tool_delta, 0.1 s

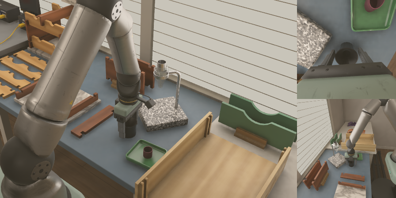R -42 799 941, 0 100 0, -48 0 -87, 74. Camera 1583, 2 58 81, 100 -4 0

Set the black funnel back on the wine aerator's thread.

R500500500500500500460
